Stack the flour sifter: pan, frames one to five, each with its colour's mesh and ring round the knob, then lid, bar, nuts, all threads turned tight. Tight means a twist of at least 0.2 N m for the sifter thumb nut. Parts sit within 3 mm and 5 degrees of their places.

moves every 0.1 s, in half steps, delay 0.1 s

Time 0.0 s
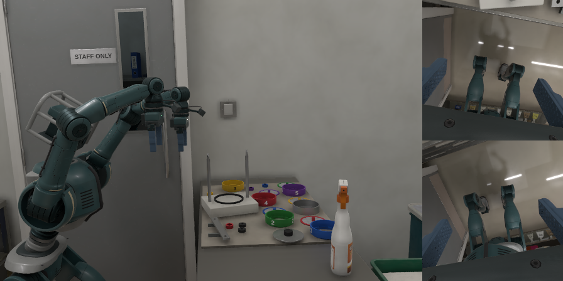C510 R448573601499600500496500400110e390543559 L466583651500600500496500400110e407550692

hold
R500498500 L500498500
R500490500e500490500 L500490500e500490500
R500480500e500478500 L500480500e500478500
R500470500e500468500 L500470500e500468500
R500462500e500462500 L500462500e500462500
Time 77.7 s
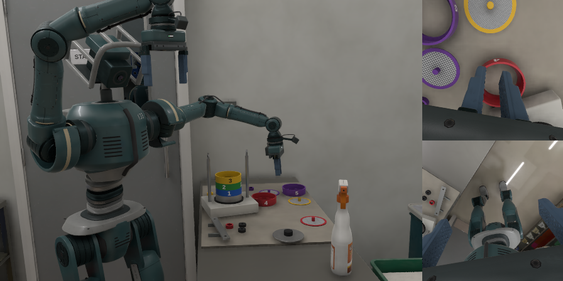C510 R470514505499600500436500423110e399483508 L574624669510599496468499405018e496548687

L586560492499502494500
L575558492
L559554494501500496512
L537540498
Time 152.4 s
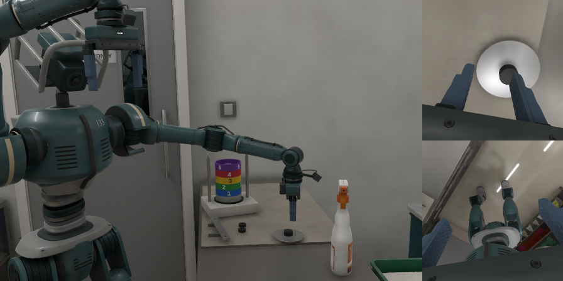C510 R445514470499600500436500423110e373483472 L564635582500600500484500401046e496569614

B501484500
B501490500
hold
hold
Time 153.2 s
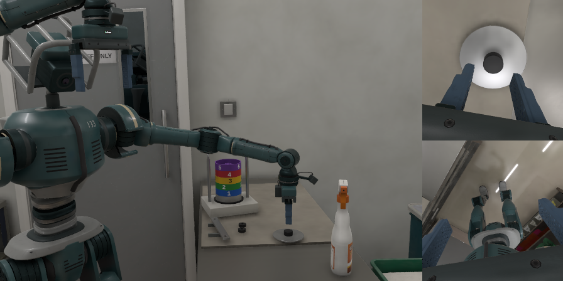C510 R442514466499600500436500423110e371483468 L561635577500600499484500401046e494569610

hold
L500508500
L500516500
L500528500
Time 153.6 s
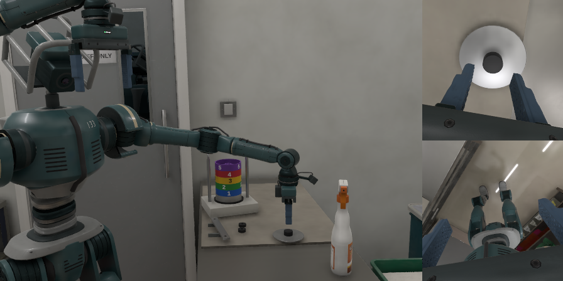C510 R442514466499600500436500423110e371483468 L561636577500600499484500401046e494569609

L500538500
L500542500
L500540500
L500528500
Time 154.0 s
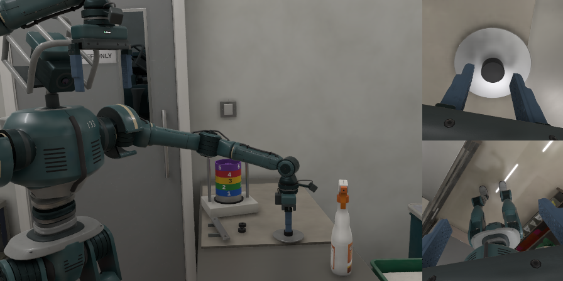C510 R442514466499600500436500423110e371483468 L561644577500600499484499401046e494573607

L500516500
hold
hold
L500500500500500500480
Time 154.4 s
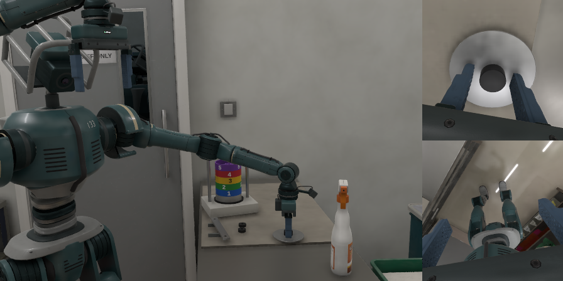C510 R442514466499600500436500423110e371483468 L561647577500600499484499401046e494574606

hold
hold
hold
hold
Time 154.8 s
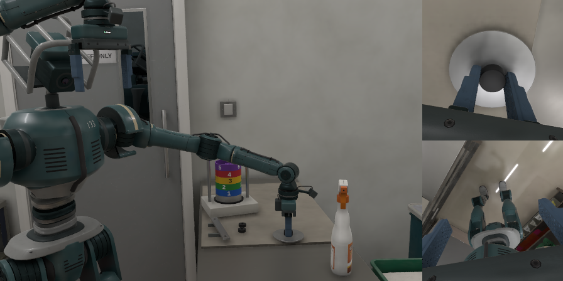C510 R442514466499600500436500423110e371483468 L561647577500600499484499401030e494574606

hold
L500500500500500500496
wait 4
L498480502
L494456507
L482432527
L469418549
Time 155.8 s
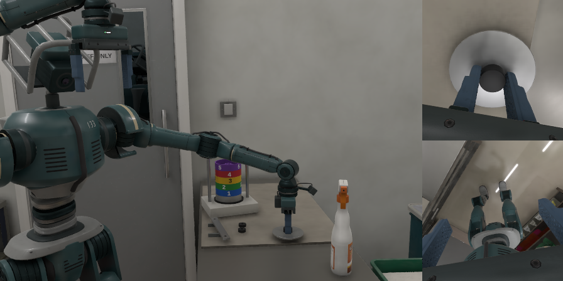C510 R442514466499600500436500423110e371483468 L560641578500600499484500401030e492570612

L458418562
L453424567
L452428569
L452426569
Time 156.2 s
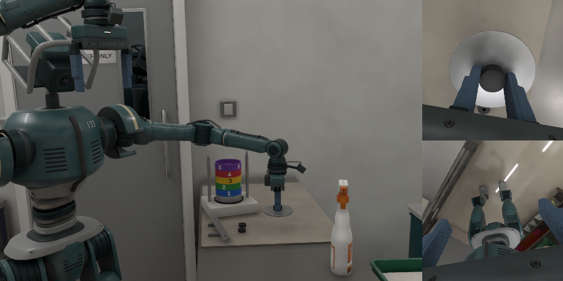C510 R442514466499600500436500423110e371483468 L551624592501600500484500401030e484561630

L452424569
L453426567
L455424568
L455424568502502500500
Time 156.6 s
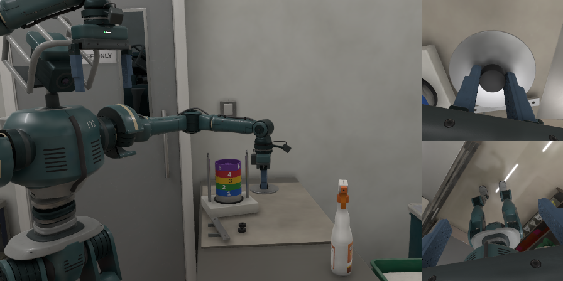C510 R442514466499600500436500423110e371483468 L541608606501600499484500401030e472551643

L452426571e442470543
L449436573
L448448579
L445462584
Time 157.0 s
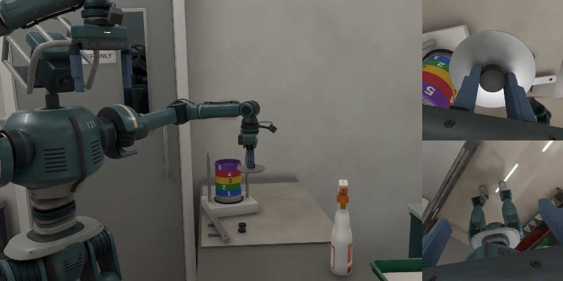C510 R442514466499600500436500423110e371484468 L529593624501600500483500401030e459544652

L440476589
L440490587e425484527
L446502580
L455512568500498502500
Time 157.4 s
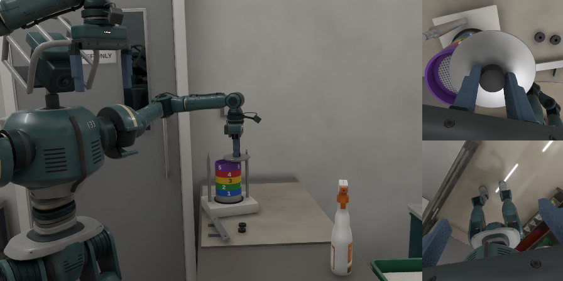C510 R442514466499600500436500423110e371483468 L517590641501600500483500401030e442540658

L472516543
L487514522
L494508507
hold
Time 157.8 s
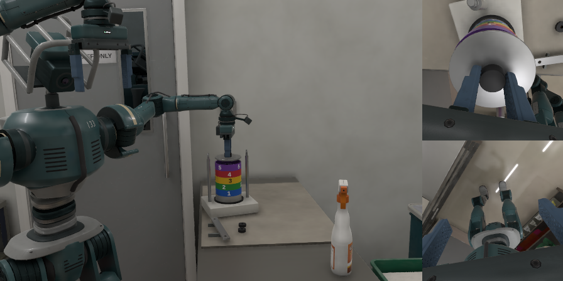C510 R442514466499600500436500423110e371483468 L512593649500600500484500401030e437539659

L500500500
hold
hold
L500504500
L500508500
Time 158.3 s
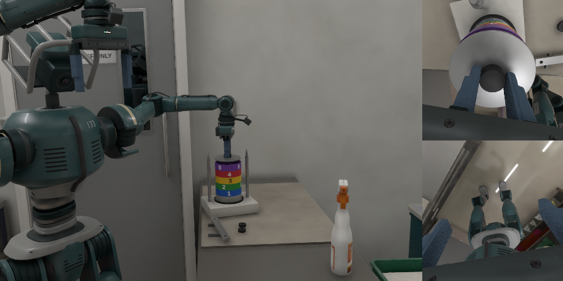C510 R442514466499600500436500423110e371483468 L512594649500600500484500401030e437539659

L500512500
L500514500
L500510498
L500504498
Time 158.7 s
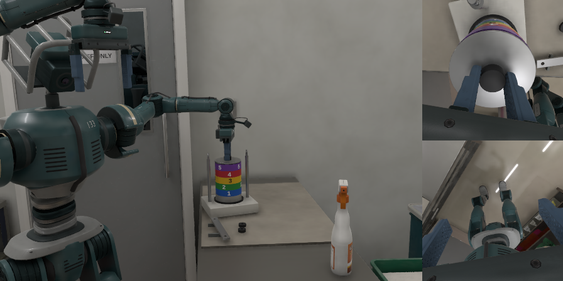C510 R442514466499600500436500423110e371483468 L512597649500600500484500401030e438540659

L500502500
L500504500500500500513
L500502500
hold
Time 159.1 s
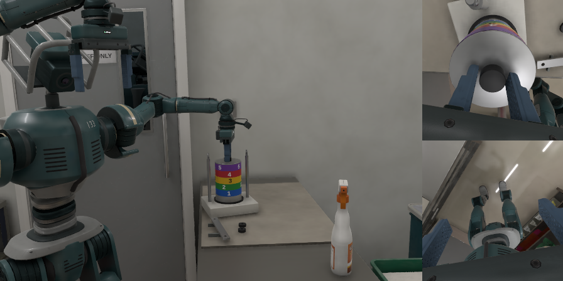C510 R442514466499600500436500423110e371483468 L512597649500600500484500401043e438540659

hold
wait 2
L500476502
L499456496500506500500
L495460458500522500500
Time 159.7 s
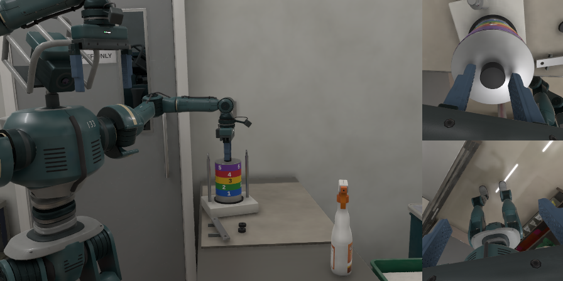C510 R442514466499600500436500423110e371483468 L512592649500600500482500402043e438539659

L490480416500540500500
L488506395500550500500
L487528393500554500500
L484548402500554500500
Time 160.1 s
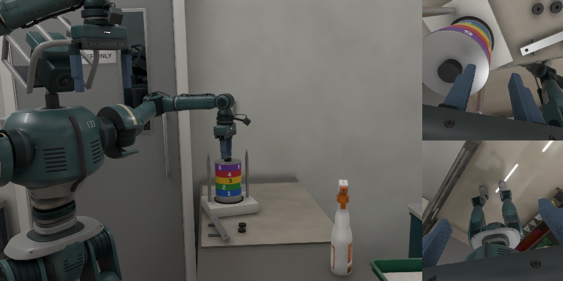C510 R442514466499600500436500423110e371483468 L510592629501600501450501413043e440539658

L482562412500552500500e526514495
L484574423498548502500e530516494
L484582431498544502500e535514491
L483588435498544500500e537512490
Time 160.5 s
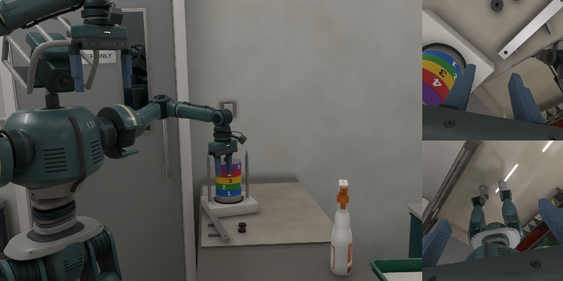C510 R442514466499600500436500423110e371484468 L506611610500600500420500440043e447542656

L485586437500542500500
L485584437500542500500
L485586435500544500500
L489580448498536500500
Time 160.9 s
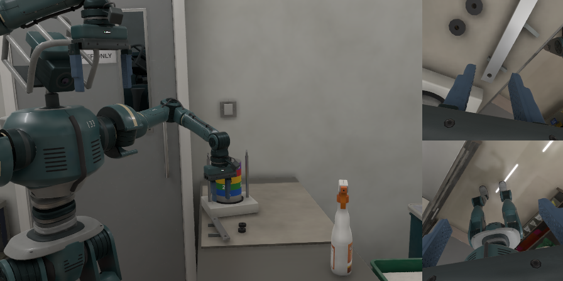C510 R442514466499600500436500423110e371483468 L503629596500600500405500469043e458545652

L490572461498526500500
L494550478500514500500
L498528491
L500512498
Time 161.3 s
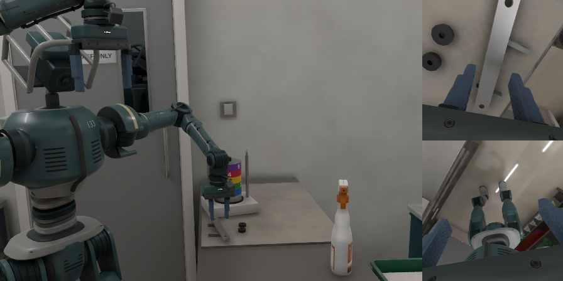C510 R442514466499600500436500423110e371483468 L502639592500600500403500478043e466549648

L500504500
hold
hold
L500512502
L500524502
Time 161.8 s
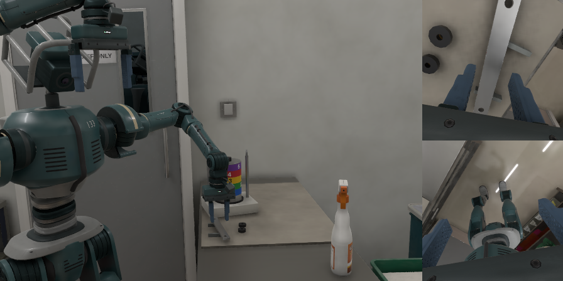C510 R442514466499600500436500423110e371483468 L502640592500600500403500477043e466549648

L500530502
L502530500
L502522500
L500512500
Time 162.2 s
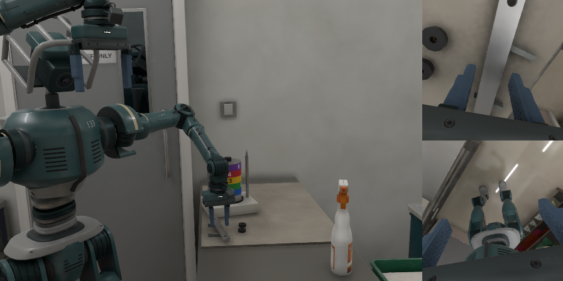C510 R442514466499600500436500423110e371483468 L502646592500600500403500477043e468551646

L500506500
hold
L500500500
L500500500500502500478
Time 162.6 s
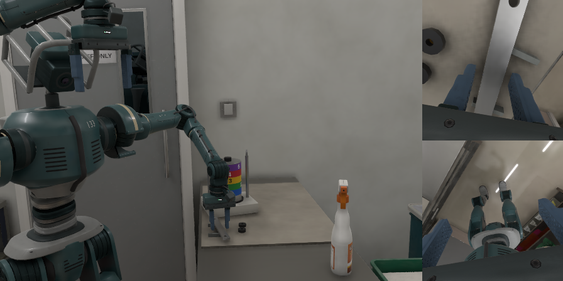C510 R442514466499600500436500423110e371483468 L502647592500600500403500477043e469551646

hold
hold
hold
hold
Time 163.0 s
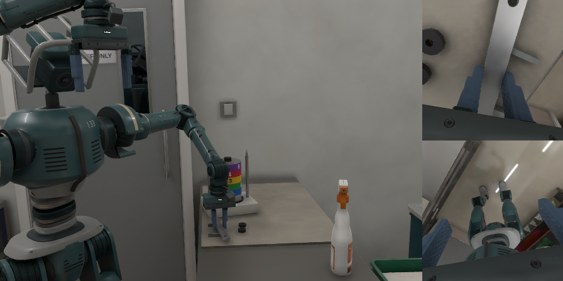C510 R442514466499600500436500423110e371483468 L502647592500600500402500478024e469551646

hold
L500500500500500500495
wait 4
L500478502500498500500
L501454506500494500500
L506430522500478500500
L508414539500462500500e446476531
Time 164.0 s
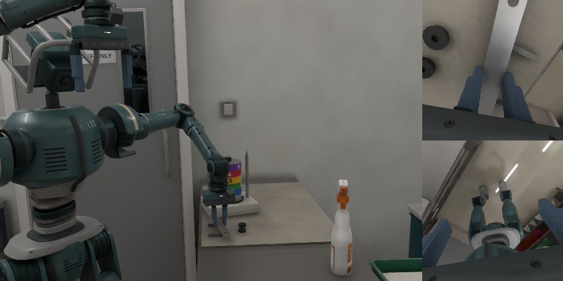C510 R442514466499600500436500423110e371483468 L502640593500600500403500474024e464548649

L509412551500452500500e437478533
L510420557500448500500e438480530
L511424562500446500500
L511422562500446500500
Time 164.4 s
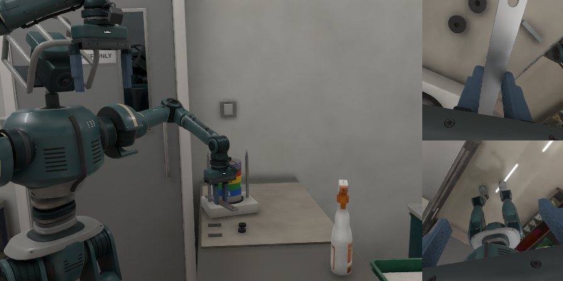C510 R442514466499600500436500423110e371483468 L504620606501600500422500438024e451543655

L512418560500444500500
L512418560500444500500
L512418558500446500500e470496508
L514414558502446500500
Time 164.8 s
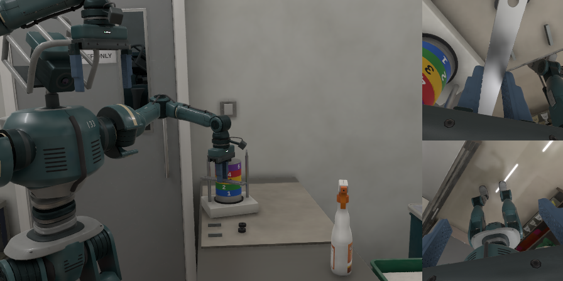C510 R442514466499600500436500423110e371483468 L506604618501600500450500414024e442540658

L512420558502446500500
L513428564500444500500
L513444572500446500500
L515458581500448500500
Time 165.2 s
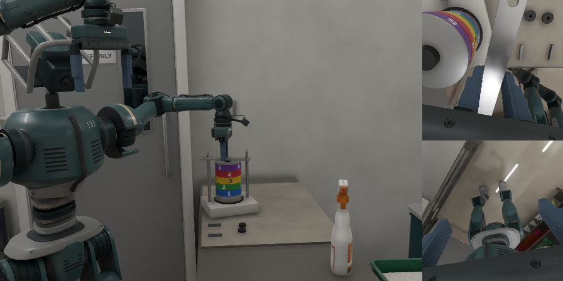C510 R442514466499600500436500423110e371483468 L509586633501600500493500400024e438538658

L515476583500452500500
L513494572500458500500
L508508549502472500500
L503514523502488498500
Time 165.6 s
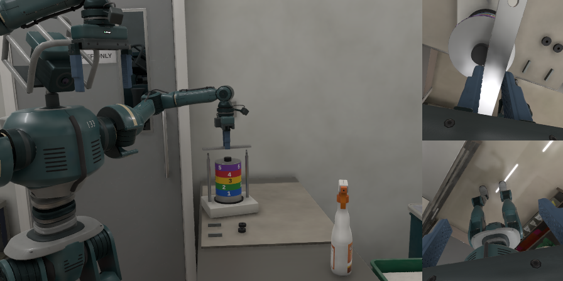C510 R442514466499600500436500423110e371483468 L512584648500600499523499403024e438537658

L500510508
L500502502500500500500
hold
hold
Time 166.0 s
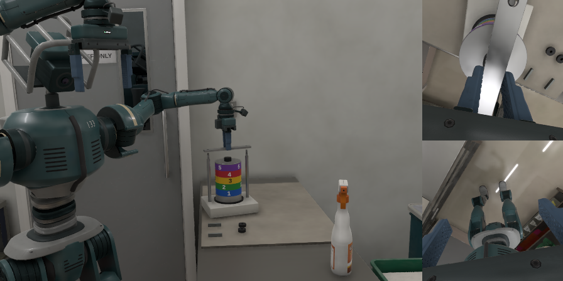C510 R442514466499600500436500423110e371483468 L512585649501600500525500403024e437537658

L500502498
L501504496
L500506498
L500508500
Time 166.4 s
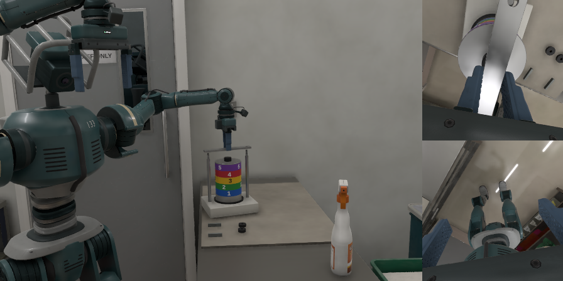C510 R442514466499600500436500423110e371483468 L512586649500600500525500403024e437537658

L500508500
L500508500
L500508500
L500508500
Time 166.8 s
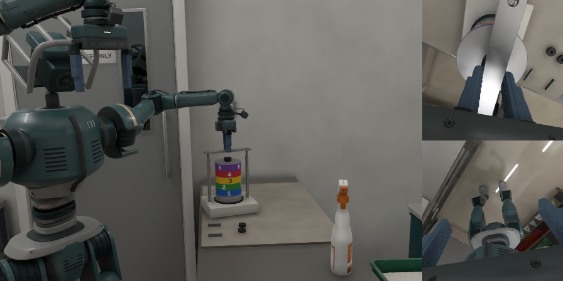C510 R442514466499600500436500423110e371483468 L512588649500600500525500403024e437537658

hold
hold
hold
L500506500
L500514500
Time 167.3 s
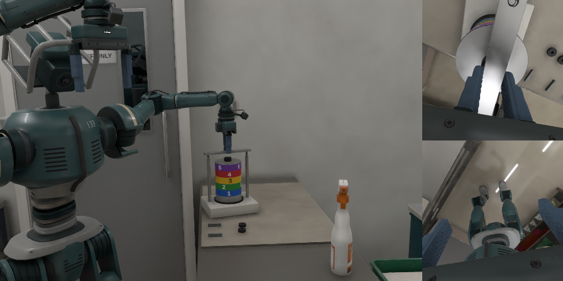C510 R442514466499600500436500423110e371483468 L512590649501600500525500403024e437537658

L498520500
L498520500
L500514502
L502510500
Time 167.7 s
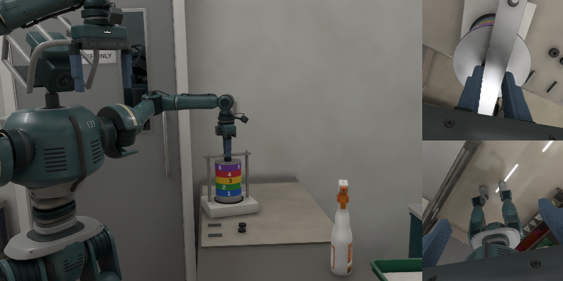C510 R442514466499600500436500423110e371483468 L512593649500600500525500403024e437538658

L500502500
hold
L500500500
hold
L500500500500500500513
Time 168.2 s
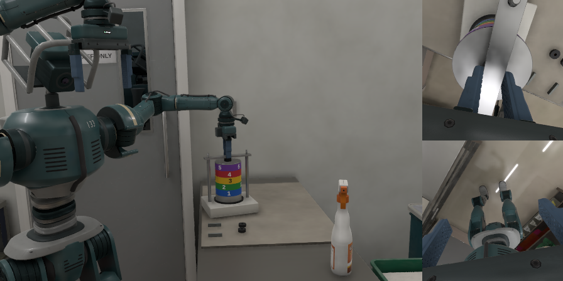C510 R442514466499600500436500423110e371483468 L512594649501600500525500403025e437538658

hold
hold
hold
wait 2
L500482498
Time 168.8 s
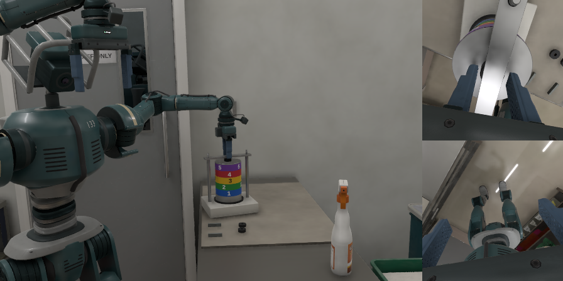C510 R442514466499600500436500423110e371483468 L512594649501600500525500403037e437538658

L500464492500496500500e500502500
L501464466500484500500
L505476440500472500500
L507496428500466500500
